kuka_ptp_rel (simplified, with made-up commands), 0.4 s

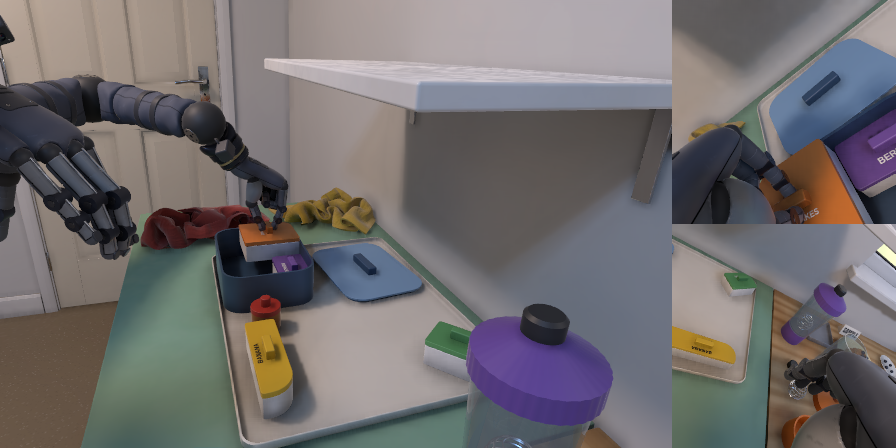R joints 119 18 -82 125 87 -98 106, 373 7 255, 0 0 -100, 100 0 0, 96, tips 15 -12 123, 21 106 124, 4 106 125, -13 107 122, -28 104 102. L joints 13 93 -15 120 58 -67 62, 466 454 95, 0 2 -100, -91 -42 -1, 1, tips 16 -35 124, 17 -56 126, 7 -45 63, -10 -43 56, -22 -41 51. Torso joints 539. Camera 634 -342 412, -4 93 -36, 100 6 3

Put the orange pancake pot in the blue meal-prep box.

L: PTP_REL {A1 -1.75, A2 -1.64, A3 -2.09, A4 -0.31, A5 -4.02, A6 1.96, A7 1.78}
L: GRIP(0.0)
